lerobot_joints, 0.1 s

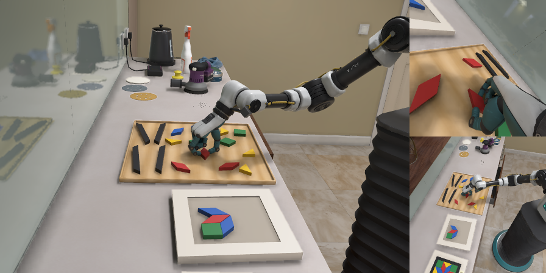R joints 5 43 92 36 -60 12, 472 -490 6, 0 -1 -100, 99 -16 0, 14, tips 17 26 106, 18 67 108, 6 43 67, -10 41 59, -21 40 54. Torso joints 447. Base. Camera 1147 436 548, -54 -75 -38, -82 57 6
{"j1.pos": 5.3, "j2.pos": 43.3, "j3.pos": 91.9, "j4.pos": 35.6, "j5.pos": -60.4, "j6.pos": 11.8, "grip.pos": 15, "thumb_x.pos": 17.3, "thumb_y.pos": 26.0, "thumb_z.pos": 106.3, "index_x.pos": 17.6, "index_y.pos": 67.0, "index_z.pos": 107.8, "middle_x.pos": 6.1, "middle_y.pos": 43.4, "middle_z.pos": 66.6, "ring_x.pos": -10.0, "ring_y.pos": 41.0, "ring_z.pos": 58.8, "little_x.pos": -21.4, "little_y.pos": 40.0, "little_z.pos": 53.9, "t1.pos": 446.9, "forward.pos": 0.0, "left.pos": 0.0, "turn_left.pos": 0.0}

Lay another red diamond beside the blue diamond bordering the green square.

{"j1.pos": 5.6, "j2.pos": 44.5, "j3.pos": 94.1, "j4.pos": 36.3, "j5.pos": -62.4, "j6.pos": 13.0, "grip.pos": 0, "thumb_x.pos": 17.8, "thumb_y.pos": 28.6, "thumb_z.pos": 104.8, "index_x.pos": 18.3, "index_y.pos": 62.1, "index_z.pos": 106.1, "middle_x.pos": 6.1, "middle_y.pos": 43.3, "middle_z.pos": 64.9, "ring_x.pos": -10.1, "ring_y.pos": 41.6, "ring_z.pos": 57.1, "little_x.pos": -21.2, "little_y.pos": 40.4, "little_z.pos": 52.9, "t1.pos": 446.9, "forward.pos": 0.1, "left.pos": 0.3, "turn_left.pos": 0.0}
